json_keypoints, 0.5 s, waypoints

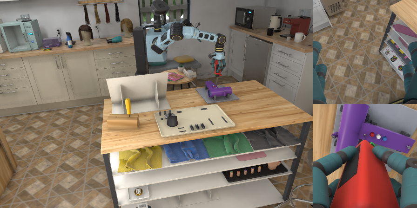R 509 -375 221, 0 1 -100, -55 84 1, 18, tips 19 -17 130, 19 17 130, -19 18 130, -19 -17 130. L 464 276 315, 75 -25 -61, -32 -95 0, 112, tips 19 66 131, 19 -66 131, -19 -66 131, -19 66 131. Base. Camera 222 -2000 793, -10 88 -46, 99 8 -6
{"right": {"points": [509.5, -376.7, 340.8, 520.0, -391.5, 220.6, 498.9, -359.4, 221.0], "thumb": [18.7, -17.3, 129.8], "index": [18.6, 17.3, 129.5], "middle": [-18.6, 17.7, 130.0], "ring": [-18.6, -17.4, 130.2]}, "left": {"points": [373.7, 306.3, 388.0, 443.3, 213.6, 315.1, 484.9, 338.6, 315.1], "thumb": [18.6, 66.0, 131.1], "index": [18.6, -66.1, 131.0], "middle": [-18.6, -66.1, 131.0], "ring": [-18.6, 66.1, 131.0]}, "base": [0.0, 0.0, 0.000]}

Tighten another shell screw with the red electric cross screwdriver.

{"right": {"points": [508.4, -376.4, 351.6, 515.2, -384.7, 231.5, 502.3, -365.1, 231.7], "thumb": [17.0, 7.1, 118.7], "index": [21.6, -22.6, 102.7], "middle": [-15.6, -23.1, 101.0], "ring": [-15.6, 23.8, 100.2]}, "left": {"points": [372.9, 306.9, 388.0, 442.5, 214.2, 315.2, 484.2, 339.1, 315.1], "thumb": [18.6, 66.1, 131.0], "ring": [-18.6, 66.2, 131.0]}}
